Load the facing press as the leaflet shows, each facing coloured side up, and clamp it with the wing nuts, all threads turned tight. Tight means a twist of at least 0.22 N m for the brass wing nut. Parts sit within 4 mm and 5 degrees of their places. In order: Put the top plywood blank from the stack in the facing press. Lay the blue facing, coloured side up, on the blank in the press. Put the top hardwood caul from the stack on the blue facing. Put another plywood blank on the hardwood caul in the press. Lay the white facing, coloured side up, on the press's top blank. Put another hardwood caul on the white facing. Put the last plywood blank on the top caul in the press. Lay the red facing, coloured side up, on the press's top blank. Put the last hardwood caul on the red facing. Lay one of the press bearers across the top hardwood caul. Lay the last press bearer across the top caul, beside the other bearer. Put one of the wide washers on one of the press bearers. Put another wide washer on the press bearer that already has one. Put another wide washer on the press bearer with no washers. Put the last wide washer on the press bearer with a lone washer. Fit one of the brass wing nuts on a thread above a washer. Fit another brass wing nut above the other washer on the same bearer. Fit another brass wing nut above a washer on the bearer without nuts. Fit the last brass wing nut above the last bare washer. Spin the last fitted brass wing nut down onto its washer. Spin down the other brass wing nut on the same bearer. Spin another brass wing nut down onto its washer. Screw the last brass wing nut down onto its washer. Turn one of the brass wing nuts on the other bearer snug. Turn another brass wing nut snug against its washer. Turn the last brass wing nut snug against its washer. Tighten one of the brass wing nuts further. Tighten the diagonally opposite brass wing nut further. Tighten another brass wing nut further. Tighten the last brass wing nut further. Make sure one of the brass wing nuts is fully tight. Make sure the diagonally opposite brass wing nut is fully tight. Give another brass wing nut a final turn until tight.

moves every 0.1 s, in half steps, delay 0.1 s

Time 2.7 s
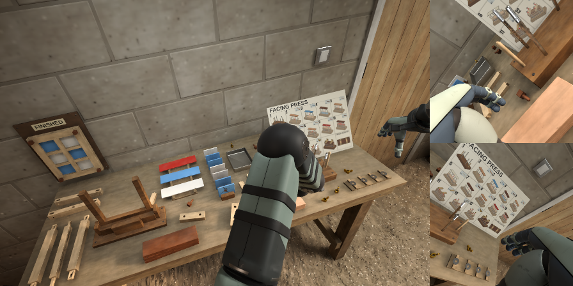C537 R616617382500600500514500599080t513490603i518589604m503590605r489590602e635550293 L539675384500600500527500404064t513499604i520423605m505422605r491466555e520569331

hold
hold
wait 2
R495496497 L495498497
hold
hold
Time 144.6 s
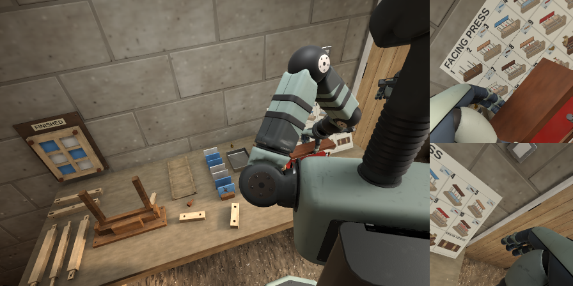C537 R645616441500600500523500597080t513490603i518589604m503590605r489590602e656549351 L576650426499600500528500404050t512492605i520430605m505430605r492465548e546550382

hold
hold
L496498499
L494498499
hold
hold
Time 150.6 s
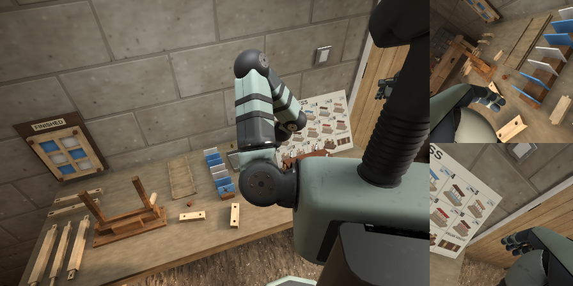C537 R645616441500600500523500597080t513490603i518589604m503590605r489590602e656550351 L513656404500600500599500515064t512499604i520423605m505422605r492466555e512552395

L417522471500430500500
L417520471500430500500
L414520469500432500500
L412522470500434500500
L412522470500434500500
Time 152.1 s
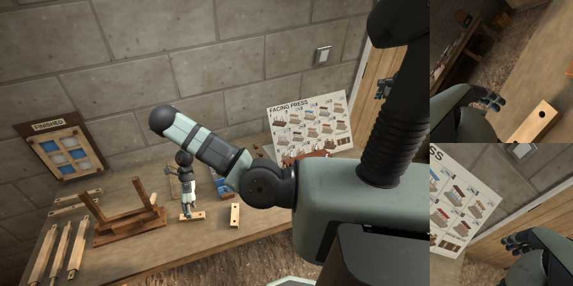C537 R644616441500600500523500597080t513490603i518589604m503590605r489590602e656550351 L449680381501600500494501600064t512499604i520423605m505422605r492466555e454576377

hold
hold
hold
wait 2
L503496497
hold
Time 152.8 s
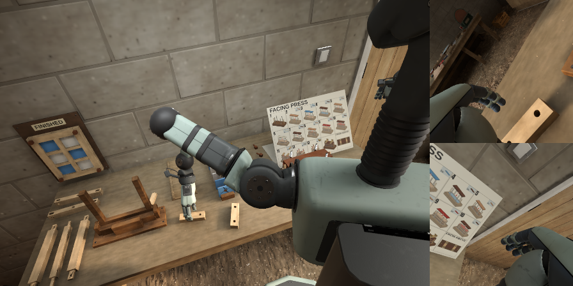C537 R645616441500600500523500597080t513490603i518589604m503590605r489590602e656550351 L449682381500600500494500600064t512499604i520423605m505422605r492466555e454577378

L503496497
hold
hold
L501512498t501499500i500501500m500501500
L501526496t501495500i500505500m500504500
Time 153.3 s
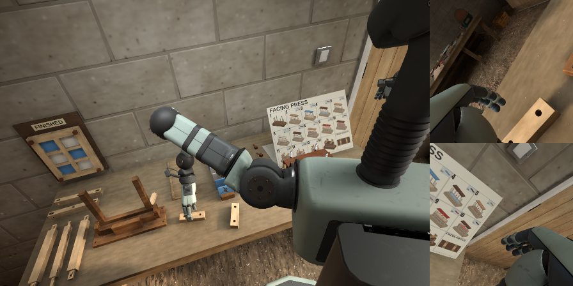C537 R645616441500600500523500597080t513490603i518589604m503590605r489590602e656550351 L450682381500600500494500600064t512499604i520423605m505422605r492466555e454577378

L501536496t500492500i500508500m500508500
L501540496t500490500i500505500m500510500
L501534498502500501500t500495500i500505500m500505500
L501522498t500496500i500505500m500504500
L501510498i500502500
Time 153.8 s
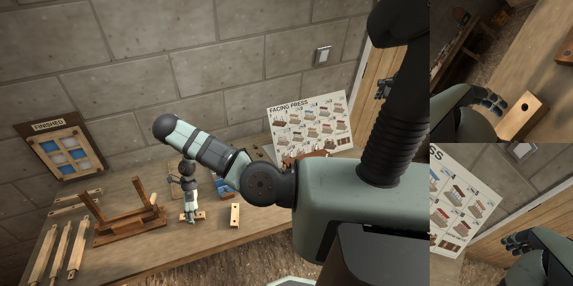C537 R644616441500600500523500597080t513490603i518589604m503590605r489590602e656550351 L449692380500600500494500600046t513490604i520431605m505432605r492466555e453584381

L501502498t500491499i500504500m500505499r500500498
Lt500499500i500501500m500501500r500499500
Lt500495500i500504500m500503500
L501498498t500503500i501500500m500499500r500500501
Lt500502500i500499500m500499500
Lt500499500i500502500m500502500
Lt500496500i500505500m500505500
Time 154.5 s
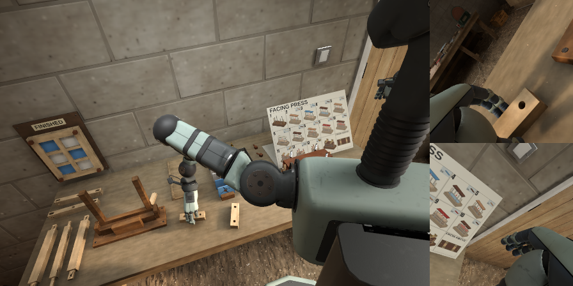C537 R645616441500600500523500597080t513490603i518589604m503590605r489590602e656550351 L449693381500600500494500600039t513486604i520435605m505435605r492466555e453585381

Lt500495500
Lt500496500i500505500m500505500
Lt500496500i500505500m500505500
Lt500496500i500505500m500505500
Lt500500499i500501500m500501500
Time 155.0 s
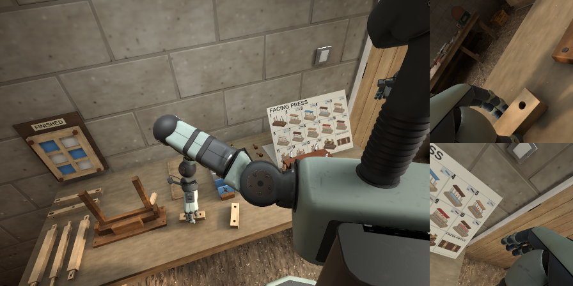C537 R645616441500600500523500597080t513490603i518589604m503590605r489590602e656550351 L449693380500600500494500600028t513482604i520441605m505441605r492466555e453585381

Lt501492499i499503499m500503499r500500499
Lt501484496i499506498m500506497r500500497
Lt502479495i499509498m500508497
Lt501481495i499509498m499508497
Lt501481495i499510498m499510497r500500498
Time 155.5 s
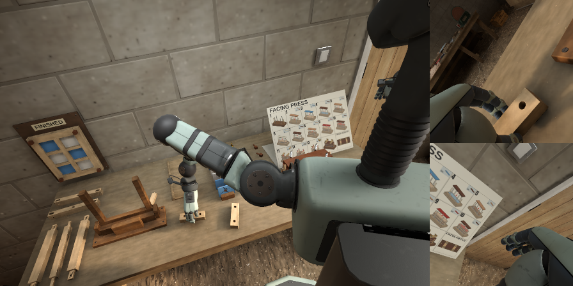C537 R645616441500600500523500597080t513490603i518589604m503590605r489590602e656550351 L449693381500600500494500600025t513480604i520442605m506442605r492466553e453585381

Lr500500498
Li499510497r500500498
hold
L501496498r500500498
L501480498
L504460499500502500500
L513446509500508500500t502480494r500499498
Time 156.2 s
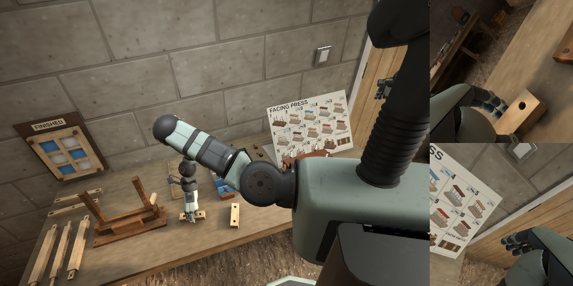C537 R645616441500600500523500597080t513490603i518589604m503590605r489590602e656550351 L449691381500600500494500600025t512480604i520443605m505443605r492466549e453584380

L526440521500516500500
L542438539500530500500
L557440556500542502500
L565448565500554502500r500499499
L569456566498562500500
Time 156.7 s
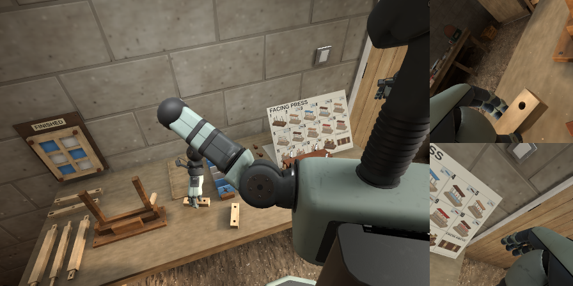C537 R645616441500600500523500597080t513490603i518589604m503590605r489590602e656550351 L457676390500600501515499599025t513480604i520443605m505443605r492465547e461572384

L569464564498566500500
L566470562500570500500
L562472561502574500500
L562474559502574500500
L562476559502576500500e574478515
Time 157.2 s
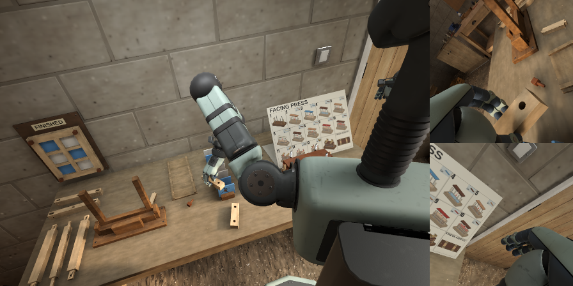C537 R645616441500600500523500597080t513490603i518589604m503590605r489590602e656550351 L475667408500600500570500572025t513480604i520443605m505443605r492464547e485562396

L561478555500578500500
L562478551500580500500
L565476546502580500500
L566476542502580500500
L567476539500580500500
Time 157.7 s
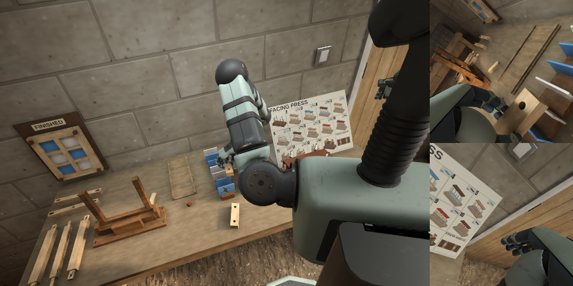C537 R645616441500600500523500597080t513490603i518589604m503590605r489590602e656549351 L492662423501600500600499507025t513480604i520443605m505443605r492464547e502556398

L568476535500582500500
L569476531500582500500
L572478526500582500500e500482482
L573478521500582498500
L574476517500582498500
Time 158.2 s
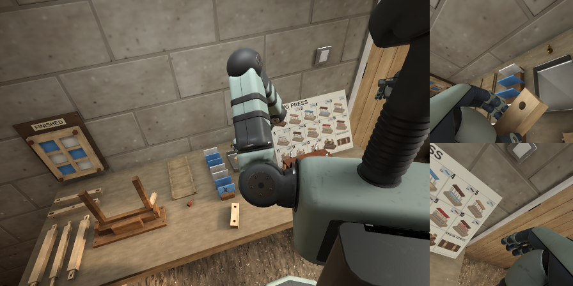C537 R645616441500600500523500597080t513490603i518589604m503590605r489590602e656550351 L510656433500600499578499437025t513480604i520443605m505443605r492464547e509549393

L575476513500582500500
L578478508500582500500
L581478505500582500500
L582476501500582500500
L582476497500580500500
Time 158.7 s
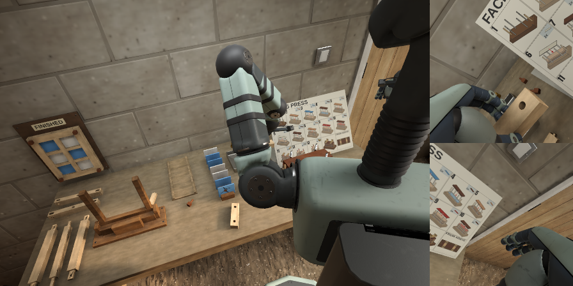C537 R645616441500600500523500597080t513490603i518589604m503590605r489590602e656550351 L531650437500600498514498401025t513480604i520443605m505443605r492464547e502546388

L584476490498578500500
L585476486498578500500
L588476483500578500500
L590478482500574500500
L594478481500570500500
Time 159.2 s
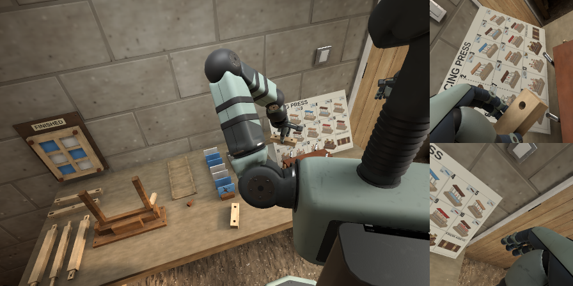C537 R645616441500600500523500597080t513490603i518589604m503590605r489590602e656550351 L554644435498600498445498416025t513480604i520443605m505443605r492464547e496547388

L598480480500566500500
L602482477500560500500
L600486478500552500500e560518527
L588494481500540500500e559520525
L570506485500528500500e555520522
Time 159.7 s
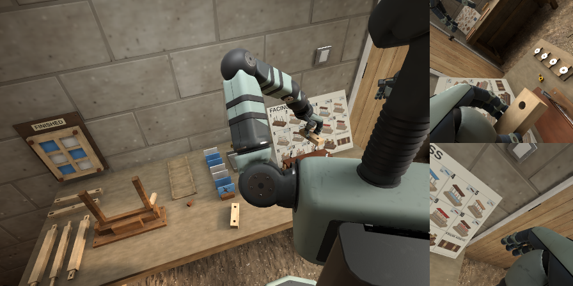C537 R645616441500600500523500597080t513490603i518589604m503590605r489590602e656550351 L580639431497600499408497460025t513480604i520443605m505443605r492464547e507550393

L543518490502514500500e540520519
L517526496
L501518498
L496506499500500498500
hold
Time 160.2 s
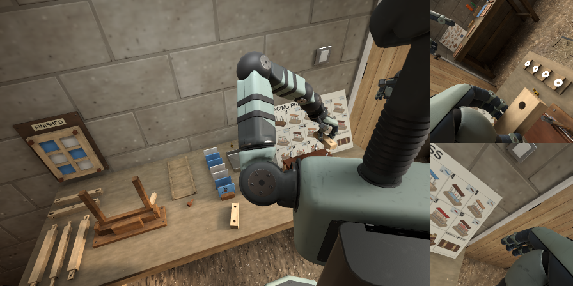C537 R645616441500600500523500597080t513490603i518589604m503590605r489590602e656549351 L591644429497600500404497472025t513480604i520443605m505443605r492464547e516554397

hold
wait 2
L498500499
L496500499
hold
hold
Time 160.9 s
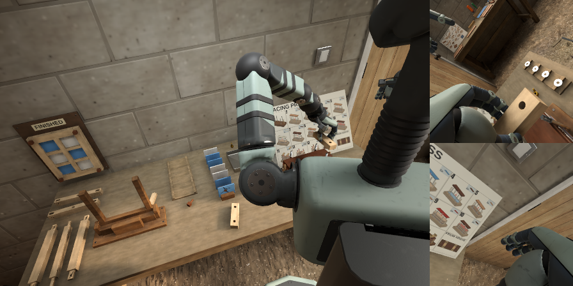C537 R645616441500600500523500597080t513490603i518589604m503590605r489590602e656549351 L591644429497600500404498472025t513480604i520443605m505443605r492464547e515554397

hold
L497510495502500500500
L496520493506500499500
L496524493
L497522497
L500518498
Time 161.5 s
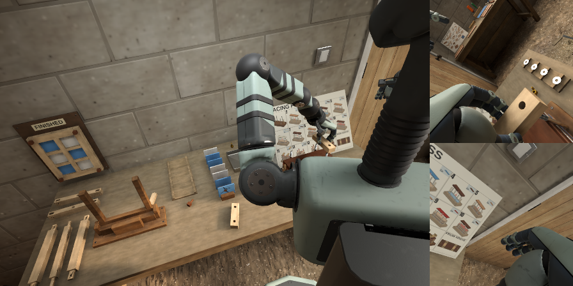C537 R645616441500600500523500597080t513490603i518589604m503590605r489590602e656549351 L590647429498600502404499472025t513480604i520443605m505443605r492464547e515555398

L500514500
L500510500
L500512500
L500514498
L498512499
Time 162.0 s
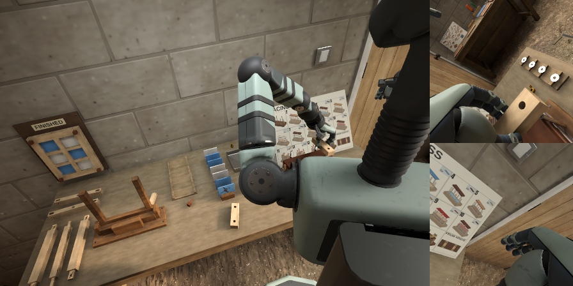C537 R645616441500600500523500597080t513490603i518589604m503590605r489590602e656549351 L590652429498600502404499472025t513480604i520443605m505443605r492464547e517558400

L498506499
L498506499
hold
hold
L498496499
L498484499
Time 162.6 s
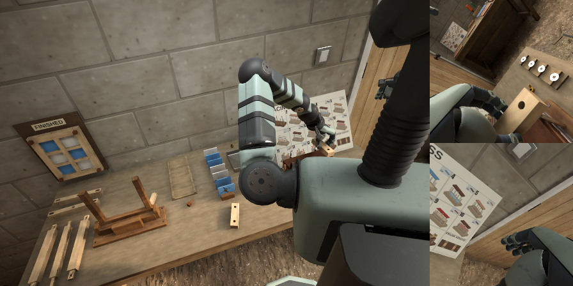C537 R645616441500600500523500597080t513490603i518589604m503590605r489590602e656550351 L591653429498600502404499472024t513480604i520443605m505443605r492464547e517558400

L498474499
L497470497
L497470495
L499472496
L500472498
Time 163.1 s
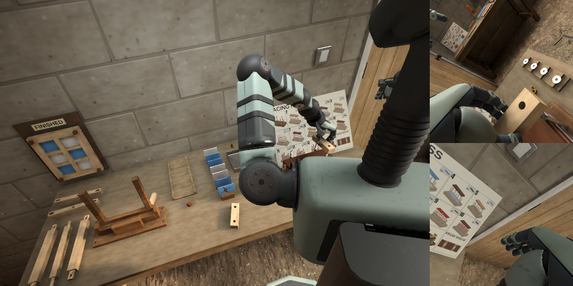C537 R645616441500600500523500597080t513490603i518589604m503590605r489590602e656549351 L590647429498600502404499472025t513480604i520443605m505443605r492464547e516555398

L500474500
L498482499
hold
L498498499
hold
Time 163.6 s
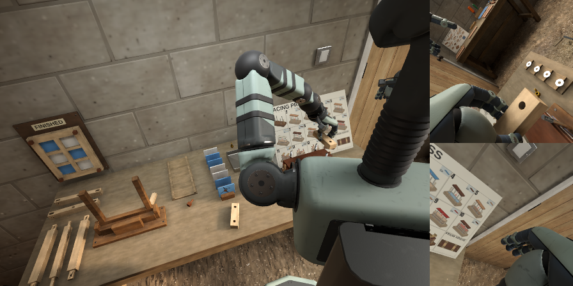C537 R645616441500600500523500597080t513490603i518589604m503590605r489590602e656549351 L590642429498600502404499472025t513480604i520443605m505443605r492464547e515553396

hold
hold
L500514498
L499530496500500502500
L497534497
L498530499
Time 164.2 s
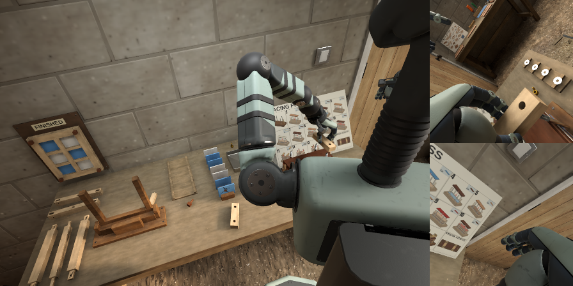C537 R645616441500600500523500597080t513490603i518589604m503590605r489590602e656549351 L590647429497600502404498472025t513480604i520443605m505443605r492464547e516554397

L500522500
L500516500
L500512500
L500512498
L498512499
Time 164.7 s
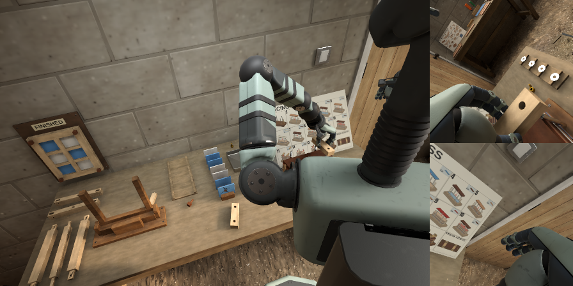C537 R645616441500600500523500597080t513490603i518589604m503590605r489590602e656549351 L591652429497600502404498472025t513480604i520443605m505443605r492464547e518557399

L498512499
L498510499
L498510499
hold
hold
